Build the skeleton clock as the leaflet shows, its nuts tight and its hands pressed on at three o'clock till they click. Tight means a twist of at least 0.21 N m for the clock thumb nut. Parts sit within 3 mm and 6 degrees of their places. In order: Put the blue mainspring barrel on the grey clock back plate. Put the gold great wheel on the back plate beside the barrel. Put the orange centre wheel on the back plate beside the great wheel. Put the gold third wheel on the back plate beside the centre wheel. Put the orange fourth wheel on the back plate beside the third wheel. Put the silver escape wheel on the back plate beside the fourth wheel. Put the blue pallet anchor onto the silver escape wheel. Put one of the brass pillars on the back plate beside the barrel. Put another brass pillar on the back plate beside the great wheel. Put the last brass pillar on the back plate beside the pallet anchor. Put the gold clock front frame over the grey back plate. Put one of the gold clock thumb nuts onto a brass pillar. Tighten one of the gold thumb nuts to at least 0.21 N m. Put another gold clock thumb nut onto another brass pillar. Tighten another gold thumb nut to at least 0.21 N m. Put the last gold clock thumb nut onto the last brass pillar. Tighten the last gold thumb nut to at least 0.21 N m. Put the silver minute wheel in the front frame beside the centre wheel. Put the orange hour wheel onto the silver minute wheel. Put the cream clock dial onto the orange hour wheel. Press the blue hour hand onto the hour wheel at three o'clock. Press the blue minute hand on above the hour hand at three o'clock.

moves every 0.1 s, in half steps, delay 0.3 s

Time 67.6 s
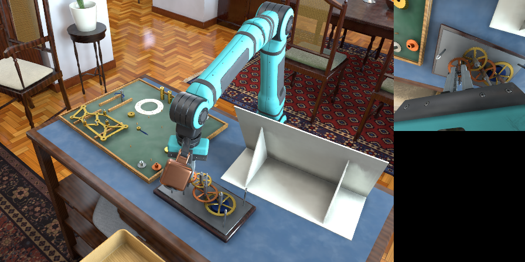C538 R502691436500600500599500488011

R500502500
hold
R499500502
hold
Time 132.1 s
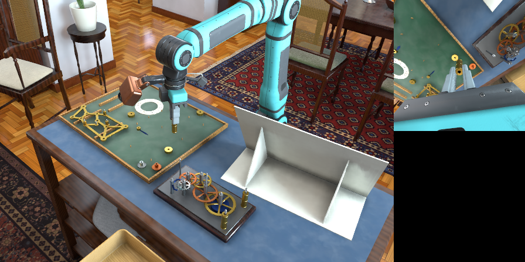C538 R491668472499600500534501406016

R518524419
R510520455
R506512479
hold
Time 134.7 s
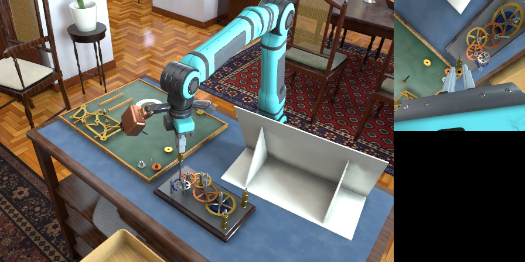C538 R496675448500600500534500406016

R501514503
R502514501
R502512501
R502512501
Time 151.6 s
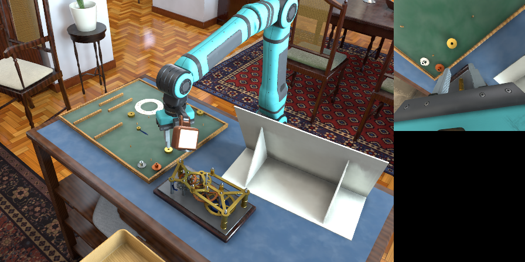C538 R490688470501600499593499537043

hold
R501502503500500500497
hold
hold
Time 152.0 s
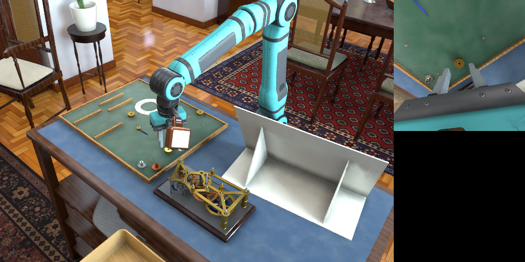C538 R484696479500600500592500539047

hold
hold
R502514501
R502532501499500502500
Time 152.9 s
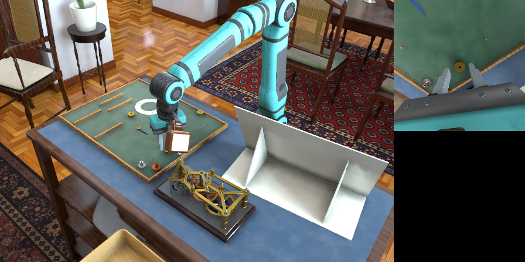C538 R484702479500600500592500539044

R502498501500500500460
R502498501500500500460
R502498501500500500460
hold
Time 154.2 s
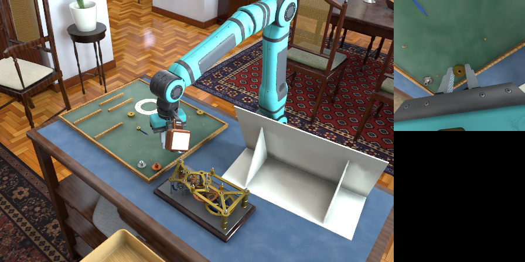C538 R484696479500600499592500540027

R554454409500452500500
R555470405500450500500
R556478403500450500500
R555482401500450500500
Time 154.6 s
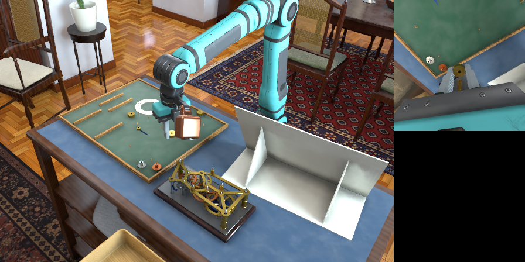C538 R489681471500600500585501553027

R556484403500450500500
R554484403500450500500
R556484403500450500500
R556484403498450499500
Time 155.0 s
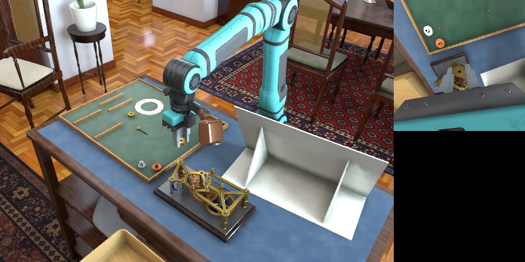C538 R498676453499600500565500576027

R556486403500448500500
R553484404498450499500
R554484403500450500500
R553484404500450500500
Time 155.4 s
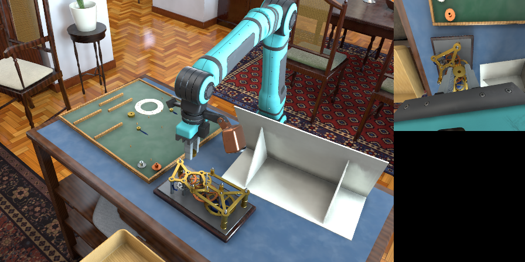C538 R506675440499600500545500589027

R553488404500450500500
R556490403500450500500
R554498403500450500500
R553508404501450498500
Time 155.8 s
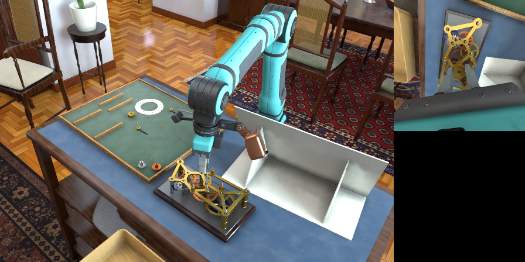C538 R514672425499600500519500598027

R548526413501454498500
R542544424498460499500
R529550449498472499500
R516546472
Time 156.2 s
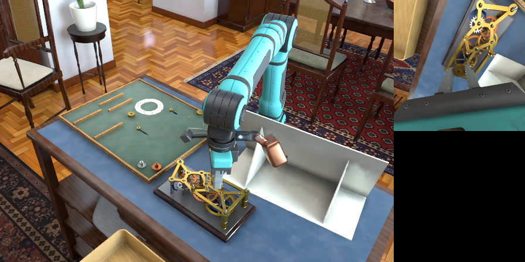C538 R523672407499600500488500599027

R505530491
R503516499
hold
hold
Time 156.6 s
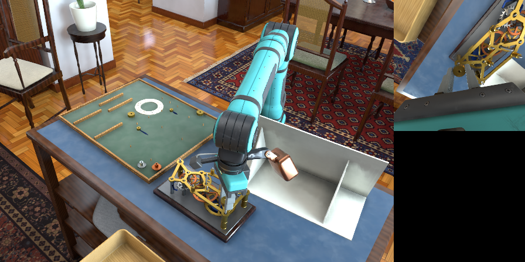C538 R528679399500600500474500597027

hold
hold
hold
hold
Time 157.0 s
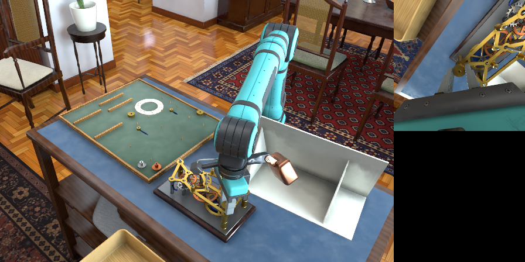C538 R528682399500600500473500596027

R496498505
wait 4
R501504503
R503512503
R503516503
R501514503
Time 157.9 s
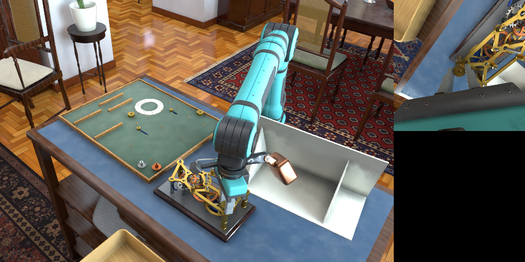C538 R528682399500600500473500596027

R499510502
R499510502
hold
hold
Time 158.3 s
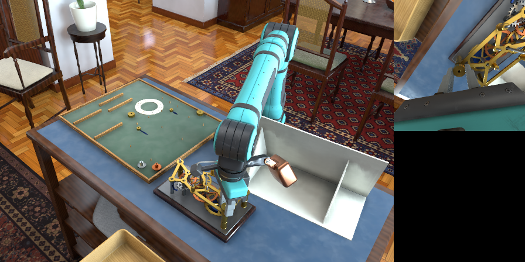C538 R528684399500600500473500596027

hold
R499498502500528500500
R499498502500558500500
R499498502500598500500
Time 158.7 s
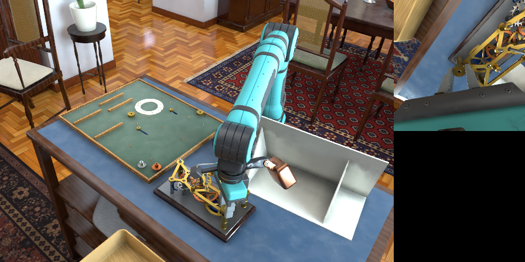C538 R528686399500600500473500596027

R501498503500624500500
R501498503500642500500
R501498503500648500500
R501498503500652500500
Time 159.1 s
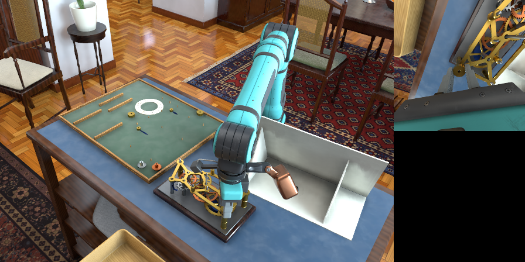C538 R528686399500600500505500600027

R501498504498652499500
R501498504498652499500
R501498504498652499500
R501498504501652498500
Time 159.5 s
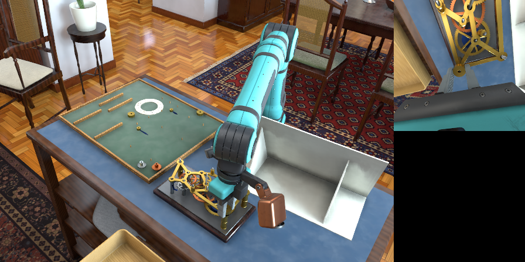C538 R528686399500600500575500566027

R501498504501652498500
R501498504501652498500
R501498504501652498500
R501498503501652498500
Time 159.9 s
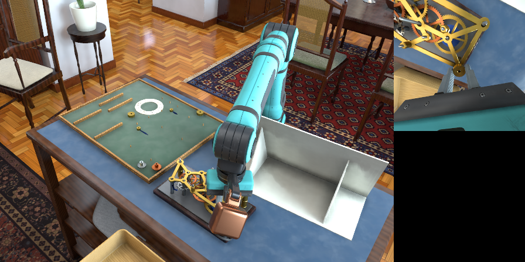C538 R528686399500600500599500489027

R503498503501652498500
R503498503501652498500
R503498503501652498500
R503498503501654498500
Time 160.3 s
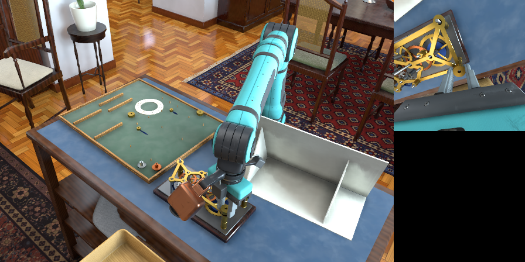C538 R528686399500600500560500420027

R503498503501654498500
R503498503501652498500
R501498503501652498500
R501498503501652498500
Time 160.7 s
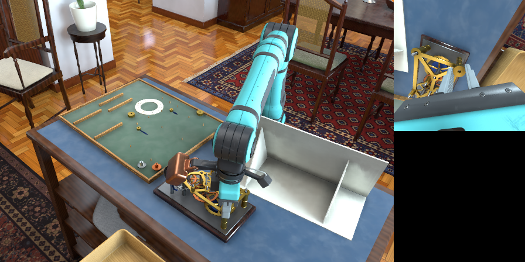C538 R528686399500600500481500402027

R501498503501650498500
R501498503501634498500
R502498501499612497515
R502498501499574497508
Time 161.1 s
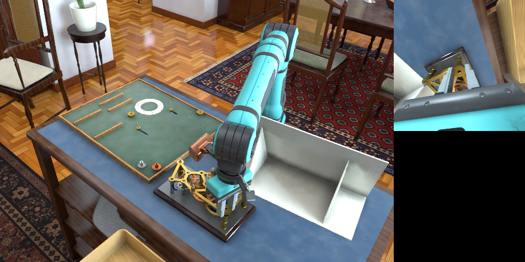C538 R528686399499600500415499448027

hold
hold
hold
R499498504500500500500
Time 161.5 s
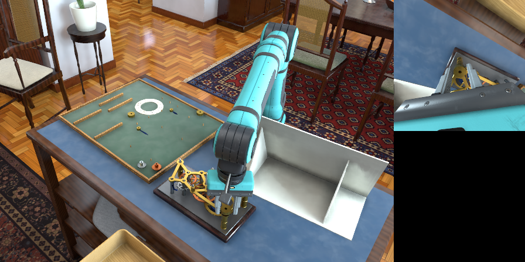C538 R528686399500600500400500505035

R499498504500496500500
R499498504500472500500
R499498502500442500500
R499498502500406500500
R499498502500380500500
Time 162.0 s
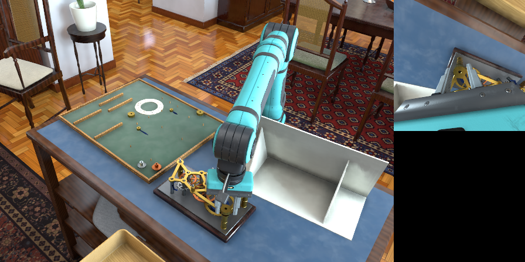C538 R528686399500600500400500506035

R499498502500364500500
R499496502499358502500
R499496502497356501500
R499496502497356501500
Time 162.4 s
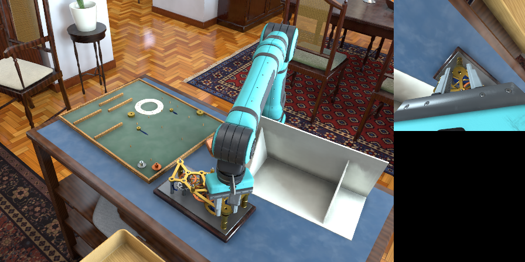C538 R528686399501600500406501467035

R501496504498356499500
R499498504499356502500
R499498504499356502500
R499498502497356501500
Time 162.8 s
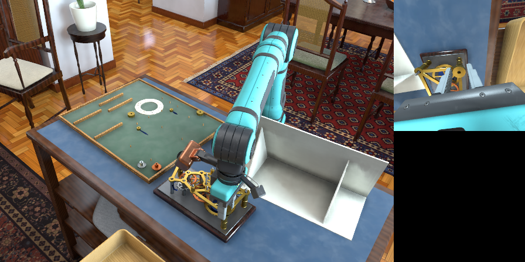C538 R528686399501600500456500410035

R501496503498356499500
R501496503498354499500
R501496503498354499500
R499496502498354499500
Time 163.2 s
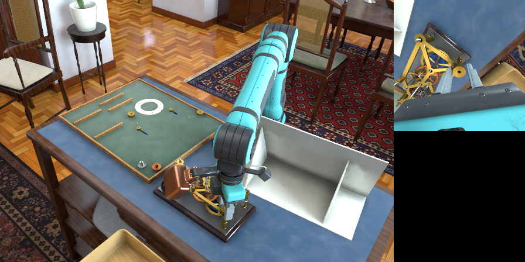C538 R528686399500600500532500405035

R499498502498356499500
R499498504500356500500
R499498504500356500500
R499496504500356500500
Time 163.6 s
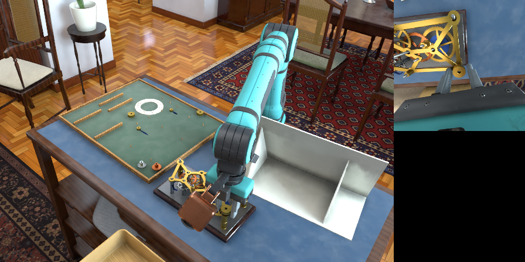C538 R528686399500600500594500465035

R499496502498356499500
R499496502498356499500
R499498502498356499500
R499498502500356500500
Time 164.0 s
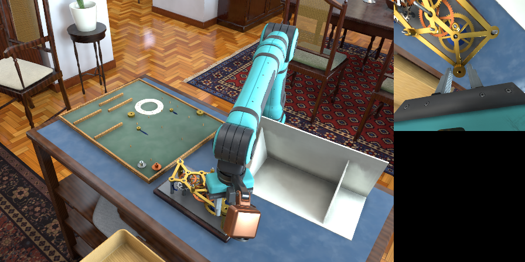C538 R528686399500600500595500532035

R499498502500356500500
R499496502500356500500
R499496502500354500500
R499496502500358500500
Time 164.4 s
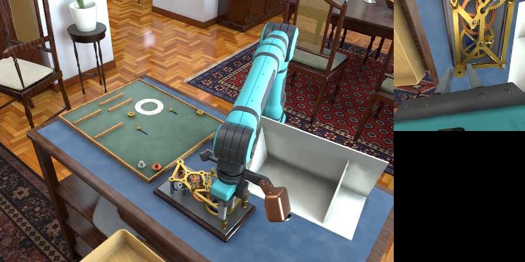C538 R528686399500600499544501590035

R499498502502370501500
R501498503502392501500
R501498504502428501500
R501496504500460500500
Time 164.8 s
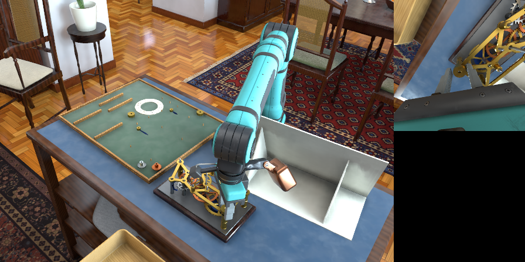C538 R528686399500600499468501595035

hold
R499496502500496500487
hold
hold
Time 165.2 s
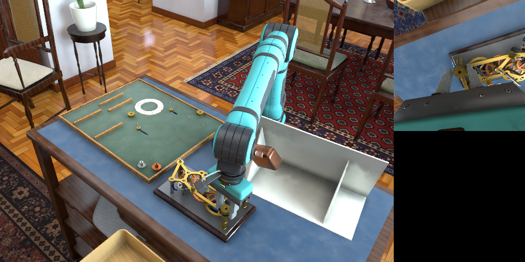C538 R528686399500600500426500568035

hold
R499498502500502500493
hold
R499498502500500500504
R499498502500500500500
hold
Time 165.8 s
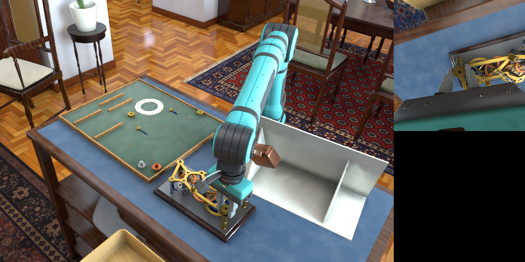C538 R528686399500600500426500567027

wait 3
R499498502500528500500
R499498502500558500500
R499498502500596500500
R499498502500620500500
R499498502500636500500
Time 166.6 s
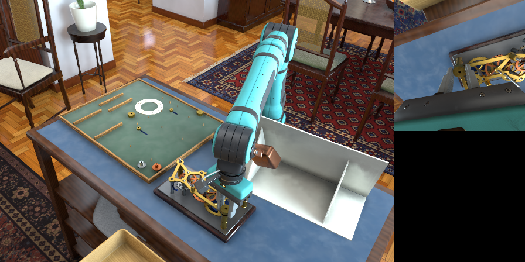C538 R528686399500600500434500575027

R499498502500642500500
R499498502500644500500
R499498502500644500500
R499498502500644500500
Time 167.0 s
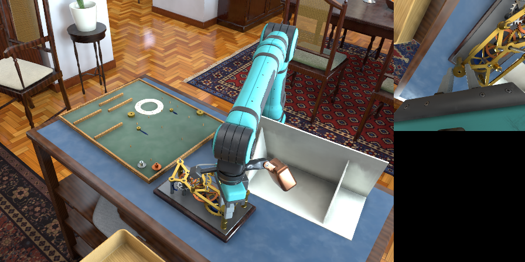C538 R528686399500600500496500600027

R499498502500646500500
R499496502500646500500
R499496502500646500500
R499496502500644500500
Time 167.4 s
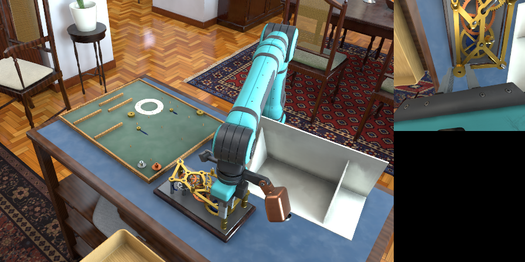C538 R528686399500600500560499580027

R499496502500644500500
R499496502500644500500
R499496502500644500500
R499496502500646500500
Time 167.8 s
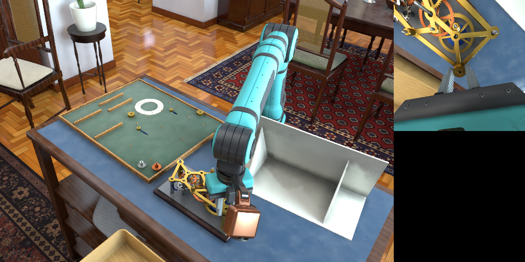C538 R528686399501600500599499514027

R499496502500646500500
R499496502502646501500
R499496502502644501500
R499496502502644501500
